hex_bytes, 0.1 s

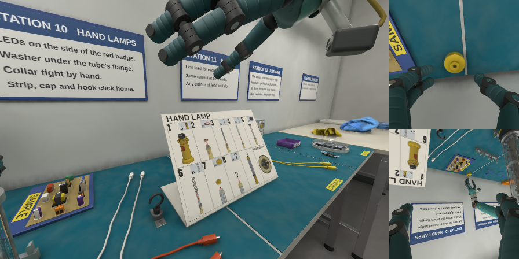R 13 -51 196, -77 50 39, -45 0 -89, 126, tips 0 -76 145, 12 74 147, -12 74 147. L -596 203 333, -5 99 14, -93 0 -37, 63, tips 0 41 145, 12 -40 146, -12 -40 147. Base. Camera 284, 0 20 98, 100 0 0

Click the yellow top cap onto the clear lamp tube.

8008008008008008000008008008008008008008008008007DB8018188008008007E2800800800800800800800800800800800800
